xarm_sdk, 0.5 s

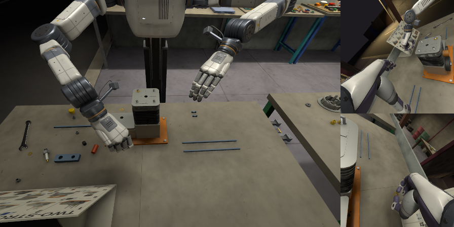R 671 -137 132, 1 0 -100, 63 77 0, 2, tips 18 33 107, 18 58 108, 7 43 71, -10 41 63, -22 39 57. L 546 154 273, 12 -13 -98, -69 70 -18, 96, tips 15 19 119, 21 -112 121, 4 -112 122, -12 -113 118, -28 -111 98. Base. Camera 992 -19 626, -69 10 -72, 9 99 5
right.set_servo_cartesian([670.7, -137.0, 132.3, 179.9, 0.3, 140.6])
right.set_gripper_position(17)
right.move_thumb(17.5, 33.5, 106.5)
right.move_index(18.4, 57.7, 107.8)
right.move_middle(6.6, 43.1, 70.7)
right.move_ring(-10.1, 40.6, 62.7)
right.move_little(-21.5, 39.5, 56.7)
left.set_servo_cartesian([545.5, 153.9, 272.5, -169.9, -0.1, -135.7])
left.set_gripper_position(850)
left.move_thumb(15.2, 18.6, 119.3)
left.move_index(20.8, -112.0, 120.6)
left.move_middle(4.1, -112.2, 122.0)
left.move_ring(-12.4, -112.7, 118.3)
left.move_little(-28.0, -110.5, 98.0)
base.move(0.0, 0.0, 0.0)

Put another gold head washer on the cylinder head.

right.set_servo_cartesian([603.5, -108.5, 232.9, 180.0, -0.1, 136.8])
right.set_gripper_position(1)
right.move_thumb(17.5, 35.5, 105.5)
right.move_index(18.4, 56.3, 107.2)
right.move_middle(6.5, 43.2, 70.6)
right.move_ring(-10.2, 40.7, 63.3)
right.move_little(-21.2, 39.5, 56.7)
left.set_servo_cartesian([545.2, 153.8, 272.8, -169.9, 0.0, -135.7])
left.move_thumb(15.2, 18.8, 119.1)
left.move_ring(-12.4, -112.9, 118.2)
left.move_little(-28.3, -110.3, 97.5)
